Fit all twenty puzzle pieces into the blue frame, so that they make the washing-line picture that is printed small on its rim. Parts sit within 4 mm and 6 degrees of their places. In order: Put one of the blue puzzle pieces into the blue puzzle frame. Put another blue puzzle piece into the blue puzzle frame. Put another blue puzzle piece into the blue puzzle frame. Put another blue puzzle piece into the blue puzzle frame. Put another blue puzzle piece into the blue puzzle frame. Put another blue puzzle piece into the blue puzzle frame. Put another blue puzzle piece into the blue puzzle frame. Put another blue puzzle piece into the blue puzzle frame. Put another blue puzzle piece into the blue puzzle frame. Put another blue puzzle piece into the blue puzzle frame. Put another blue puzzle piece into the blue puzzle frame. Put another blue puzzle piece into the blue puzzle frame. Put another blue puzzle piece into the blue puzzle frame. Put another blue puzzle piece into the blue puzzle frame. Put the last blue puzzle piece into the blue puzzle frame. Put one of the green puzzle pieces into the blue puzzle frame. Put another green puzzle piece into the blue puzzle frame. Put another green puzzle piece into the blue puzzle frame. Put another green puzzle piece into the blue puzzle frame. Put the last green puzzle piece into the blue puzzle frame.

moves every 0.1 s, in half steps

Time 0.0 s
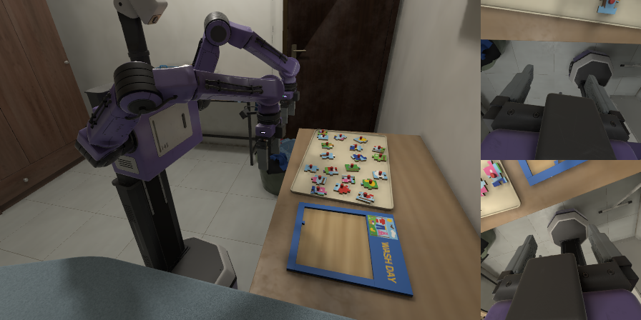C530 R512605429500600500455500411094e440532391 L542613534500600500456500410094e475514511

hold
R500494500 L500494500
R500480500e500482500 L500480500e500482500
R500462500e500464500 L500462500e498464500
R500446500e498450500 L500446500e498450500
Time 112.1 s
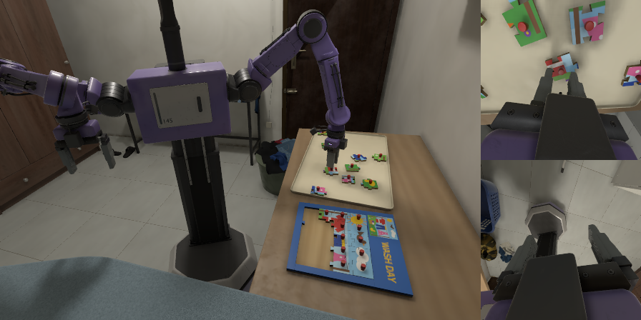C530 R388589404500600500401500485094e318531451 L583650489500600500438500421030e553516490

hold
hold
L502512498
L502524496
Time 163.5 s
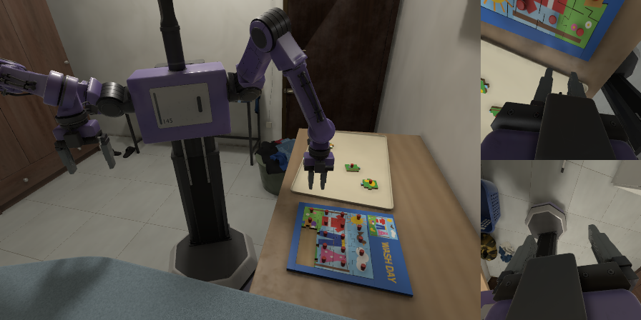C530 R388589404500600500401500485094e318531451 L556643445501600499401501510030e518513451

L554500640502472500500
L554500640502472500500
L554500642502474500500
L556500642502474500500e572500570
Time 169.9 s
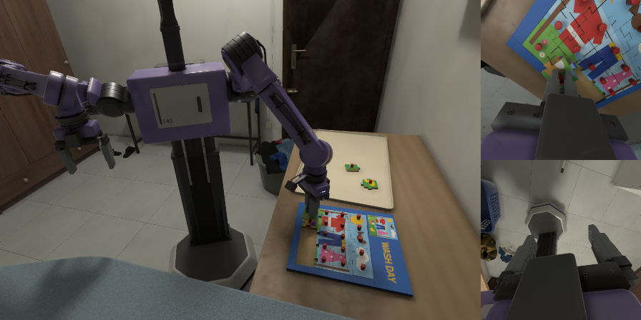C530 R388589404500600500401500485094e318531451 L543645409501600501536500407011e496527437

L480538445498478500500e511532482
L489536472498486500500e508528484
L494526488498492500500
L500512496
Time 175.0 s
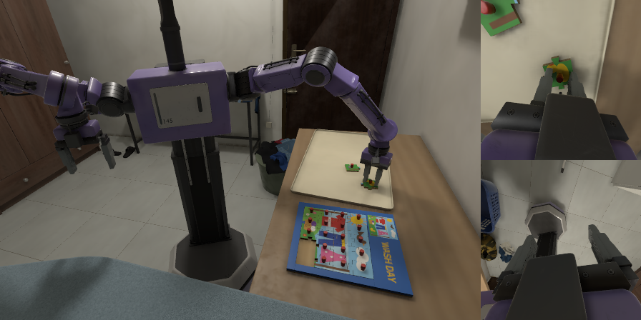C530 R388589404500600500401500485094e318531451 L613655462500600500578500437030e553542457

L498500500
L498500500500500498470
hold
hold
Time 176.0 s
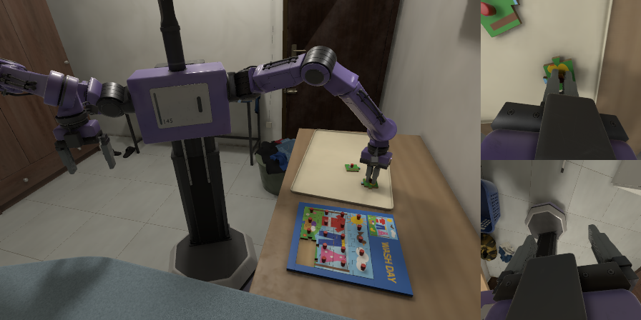C530 R388589404500600500401500485094e318531451 L613653462501600500576499435011e552540457

L473446475500546502500
L449446454500568502500
L428456436500584502500
L414472421500594500500e441450476
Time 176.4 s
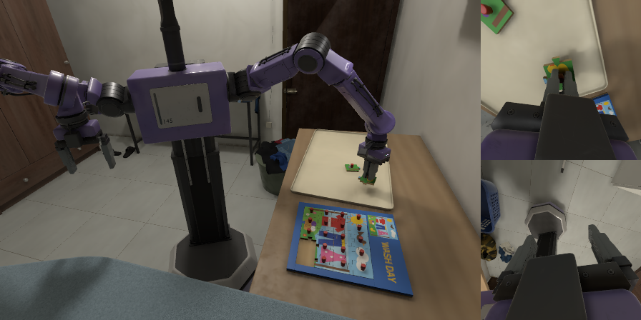C530 R388589404500600500401500485094e318531451 L605644454501600499546499411011e545530456

L410486417502598500500
L408496415502598500500
L406500415502598502500
L408500415500598502500
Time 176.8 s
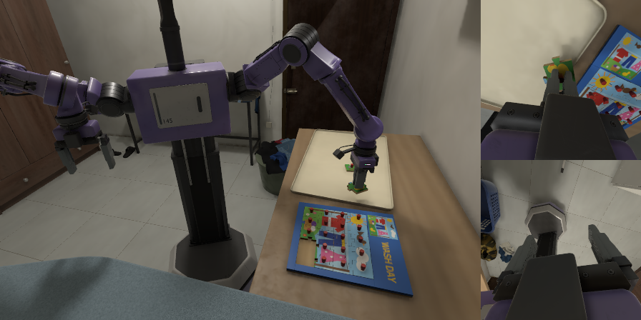C530 R388589404500600500401500485094e318531451 L589643439501600500486500401011e535524451

L408500415500598502500
L408500415500598500500
L406500415500598500500
L406500415500598500500
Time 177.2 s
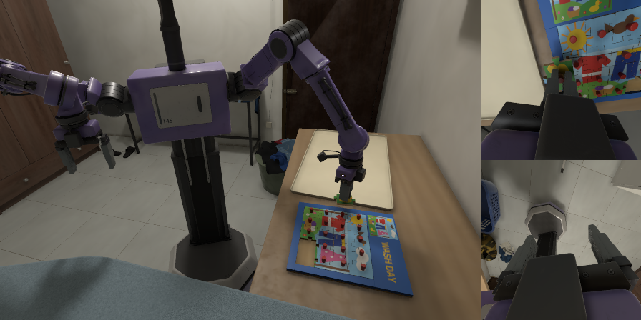C530 R388589404500600500401500485094e318531451 L572643423501600500430501428011e528521448

L408500415500598502500
L410500417500598502500e463504481
L410502417500596502500
L408504415500596500500
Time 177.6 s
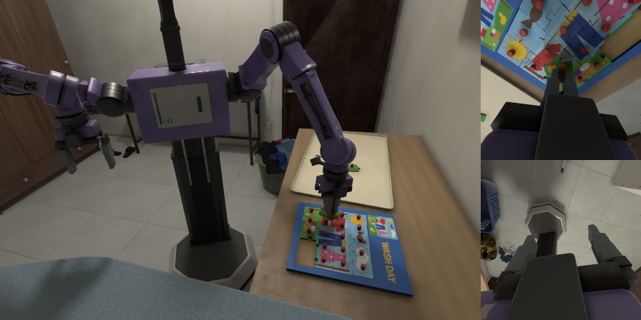C530 R388589404500600500401500485094e318531451 L556643407500600500402500483011e521521445

L410506415500596500500
L418516426500594500500
L432524436500588500500
L451534455498574500500
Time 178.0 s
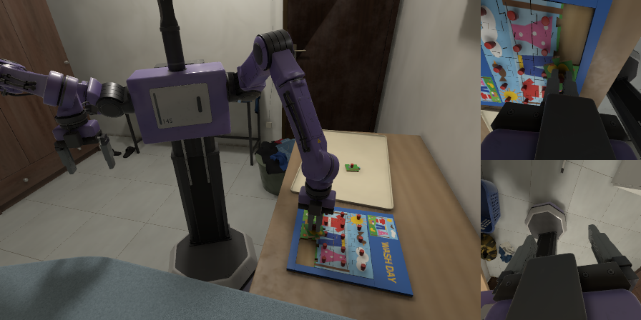C530 R388589404500600500401500485094e318531451 L541645393501600501409500541011e517526441

L469536469498558502500
L484532486498538502500
L492522494500522500500
hold
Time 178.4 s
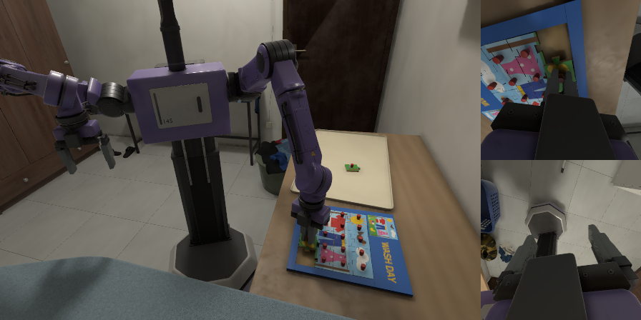C530 R388589404500600500401500485094e318531451 L537651389500600500425500566011e518531438

hold
L500500500
hold
hold
L500502500
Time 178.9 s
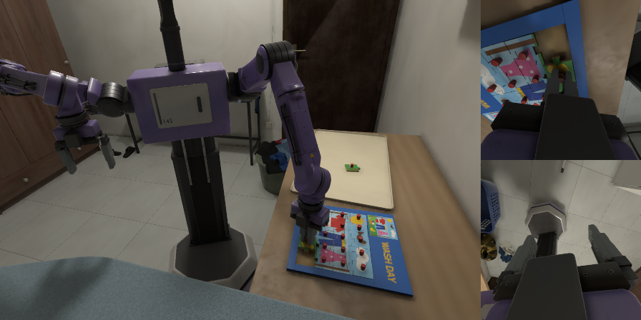C530 R388589404500600500401500485094e318531451 L536652389501600500425500567011e518531438

L500504502
L500508502
L500510502
L500514500
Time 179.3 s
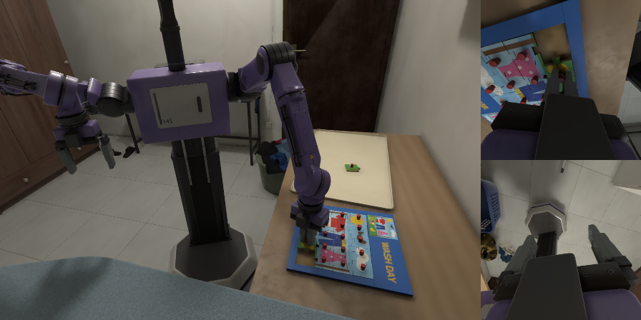C530 R388589404500600500401500485094e318531451 L536653389501600500425500567011e518532437

L500516500
L500514500
hold
hold
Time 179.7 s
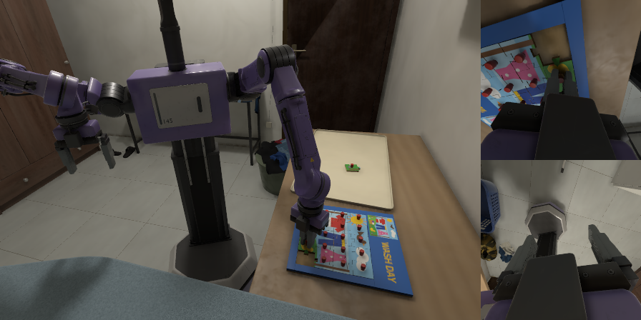C530 R388589404500600500401500485094e318531451 L536655389501600500425500567011e518534437

hold
L500502500498500500519
hold
hold
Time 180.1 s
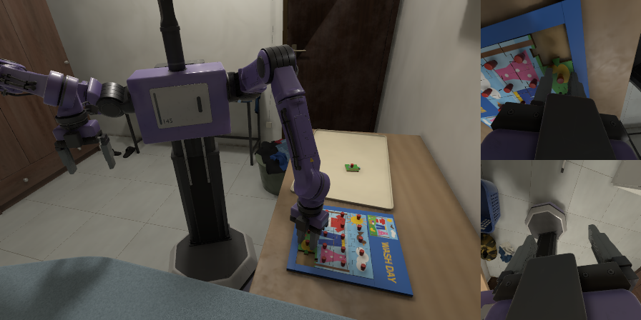C530 R388589404500600500401500485094e318531451 L536655389501600500426501567030e518533437

hold
L500496500
L502484502500498500500
L504470506500494500500
L513454520500486500500
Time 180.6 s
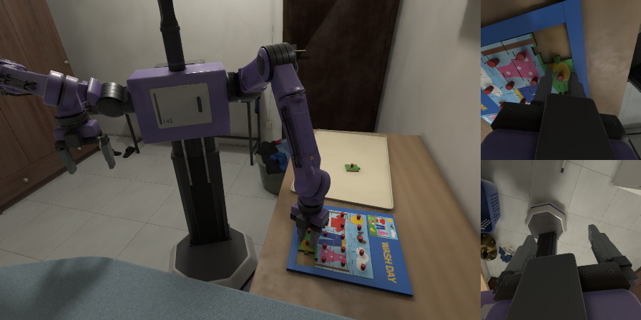C530 R388589404500600500401500485094e318531451 L537653389501600499425501566030e518531438

L525444541502478500500
L548448569500468500500
L567460596500460502500
L579480612500454502500
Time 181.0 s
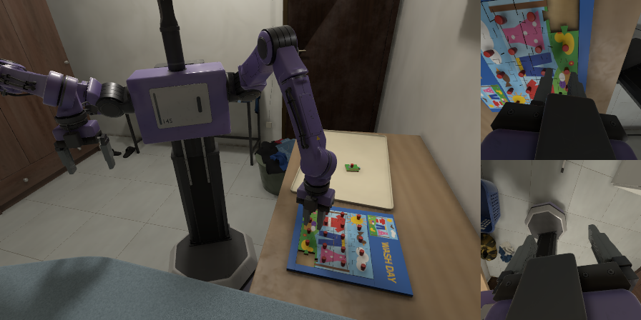C530 R388589404500600500401500485094e318531451 L544644400501600499414501551030e521521445

L583492618502452502500e541466545
L583498618502452500500
L583500618502454500500
L581500618500454498500
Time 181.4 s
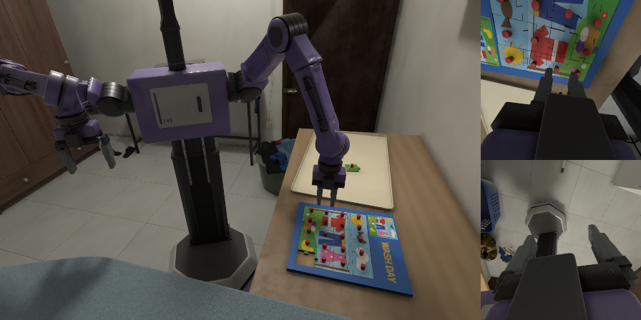C530 R388589404500600500401500485094e318531451 L559643422500600500403500523030e529516454

L581500620500454500500
L583500620500452500500
L583500618502452500500
L583500618502452498500
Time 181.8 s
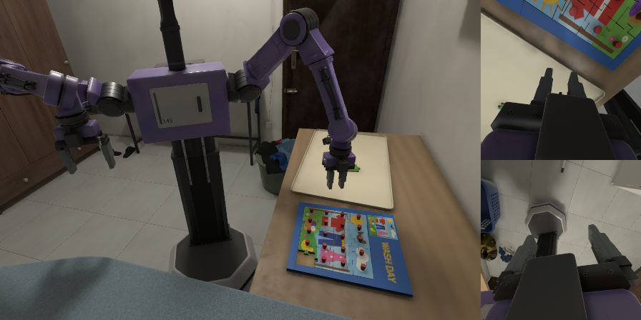C530 R388589404500600500401500485094e318531451 L573643444500600499400500493030e539514465

L581500618502454498500
L581500618500454500500
L583500618500454500500
L585500619500454500500
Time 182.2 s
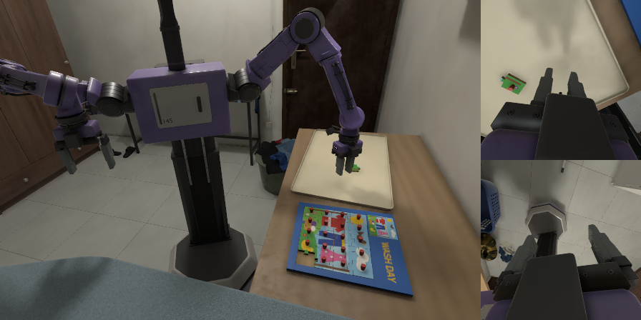C530 R388589404500600500401500485094e318531451 L587643466500600499406500465030e548515477

L581502616502454498500
L573508606502454498500
L563514592502456498500
L550522571500464500500
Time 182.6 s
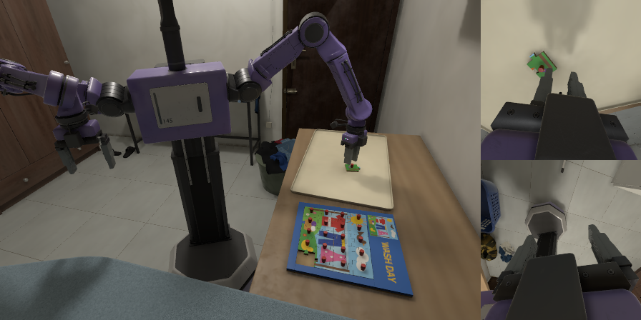C530 R388589404500600500401500485094e318531451 L601644486500600500421500439030e554519485

L537528551500472500500
L521526529500482500500
L510522514
L502512504502496498500
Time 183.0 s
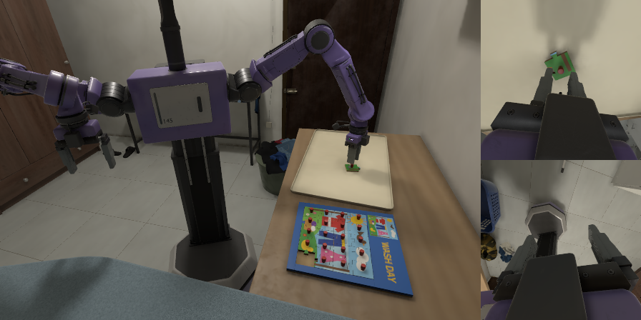C530 R388588404500600500401500485094e318531451 L606649493500600500430500429030e559524489

hold
hold
hold
hold
L502512498
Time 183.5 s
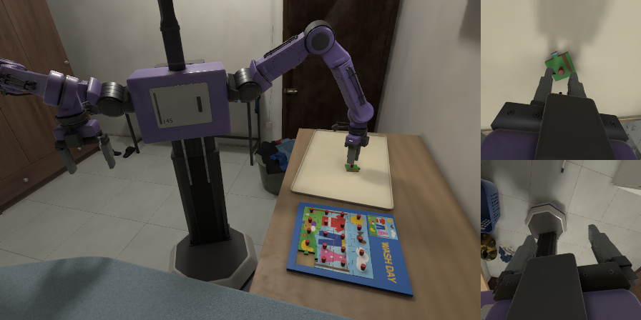C530 R388589404500600500401500485094e318531451 L606649493500600500430501428030e559525488

L502526496
L502534496
L502530498
hold
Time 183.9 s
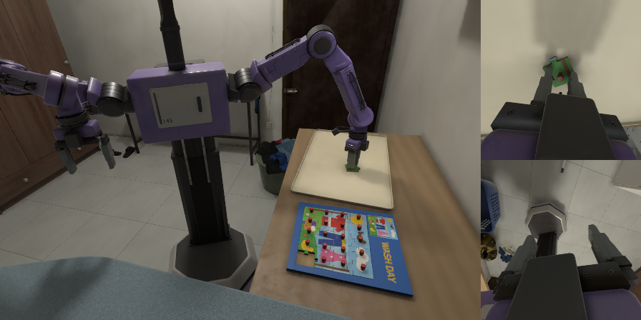C530 R388589404500600500401500485094e318531451 L606654492500600500430500428030e561528488

L498506500
hold
L498500500500500500470
hold
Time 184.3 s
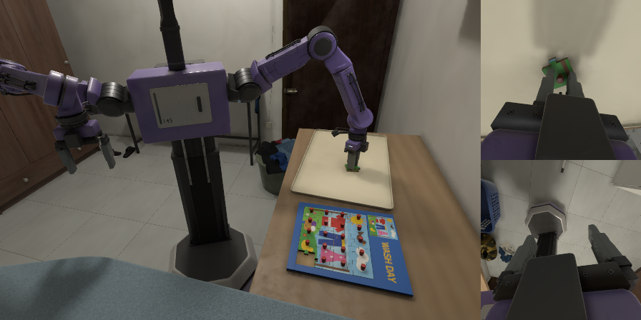C530 R388589404500600500401500485094e318531451 L606655492501600500430501428011e562529488

hold
hold
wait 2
L500486498
L496468492e484476490
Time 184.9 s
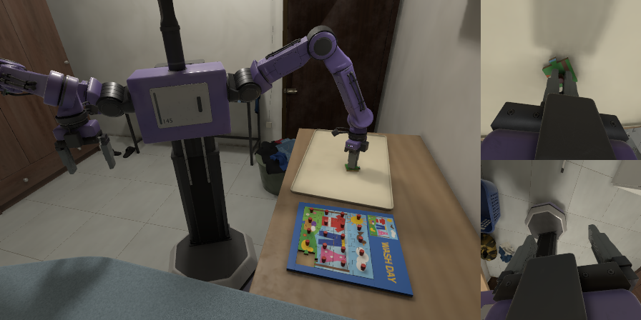C530 R388589404500600500401500485094e318531451 L606654492500600500430501428011e561529488

L485448476500502500500e469458479
L469438455e457448467
L446446420500504500500e447448452
L429462392e442456436
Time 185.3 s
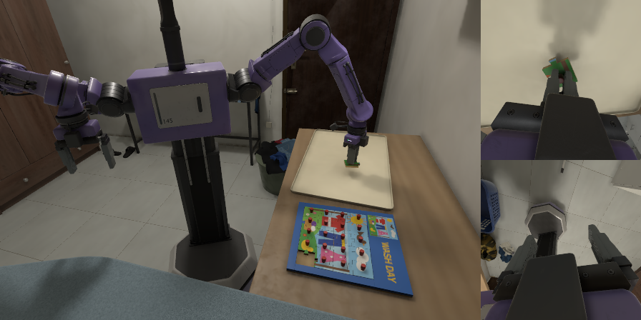C530 R388589405500600500401500485094e318531451 L599644482501600500429501429011e554520483

L416482373500504502500e442470428
L414494369500504502500e442480424
L412498367498506502500e442488424
L412500367e438494426
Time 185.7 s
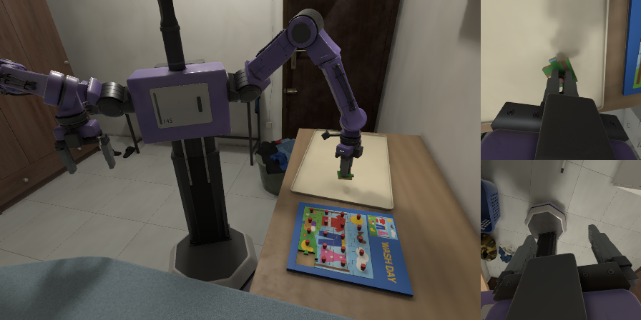C530 R388589404500600500401500485094e318531451 L584643458501600500427501431011e544515468

L412500367498504500500
L412500367500504500500
L412500367500506502500
L412500367
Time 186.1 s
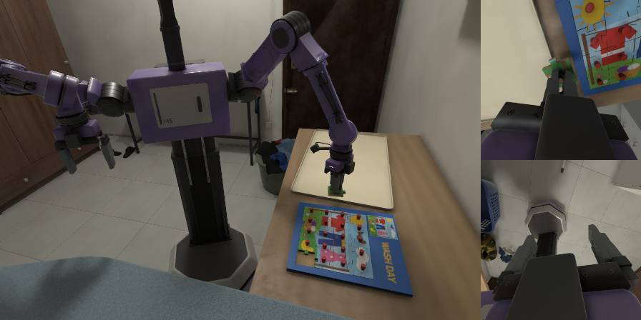C530 R388589404500600500401500485094e318531451 L569643434501600501425501434011e530516455

L414500365498504502500
L414500367498504500500
L414500367498506500500
L414500367498506500500
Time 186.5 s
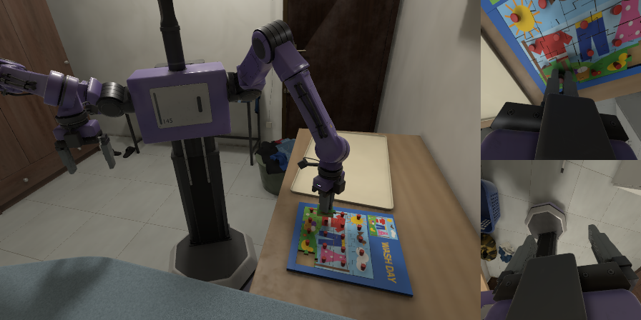C530 R388589404500600500401500485094e318531451 L553643410501600501423501436011e517520444

L414500365
L414504367498504500500
L421512380498504500500e447556460
L433522398498504500500e461562465
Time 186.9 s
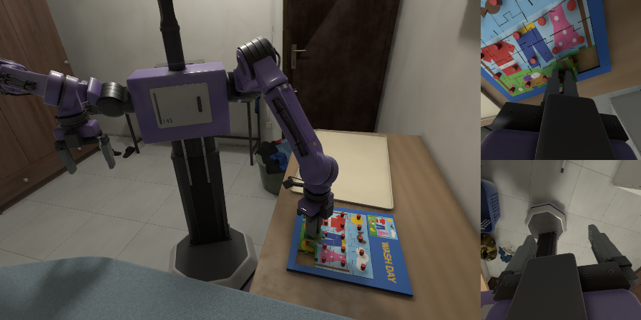C530 R388589404500600500401500485094e318531451 L538644386501600501422501438011e505529436

L450532425498504502500e479558471
L467538449
L485534472
L496526488
